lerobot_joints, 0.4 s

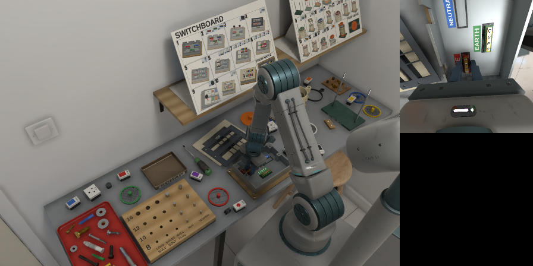R joints 17 39 -9 132 33 12 43, 390 -151 34, 0 1 -100, -99 17 0, 21. Torso joints 551. Base. Camera -47 599 1182, 47 -48 -74, -72 -70 0
{"j1.pos": 16.8, "j2.pos": 38.9, "j3.pos": -9.3, "j4.pos": 131.5, "j5.pos": 32.9, "j6.pos": 12.2, "j7.pos": 43.3, "grip.pos": 19, "t1.pos": 551.5, "forward.pos": 0.0, "left.pos": 0.0, "turn_left.pos": 0.0}

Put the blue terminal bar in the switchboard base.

{"j1.pos": 15.2, "j2.pos": 32.7, "j3.pos": -14.6, "j4.pos": 130.7, "j5.pos": 26.2, "j6.pos": 16.9, "j7.pos": 39.5, "grip.pos": 19, "t1.pos": 551.5, "forward.pos": 0.0, "left.pos": 0.0, "turn_left.pos": 0.0}
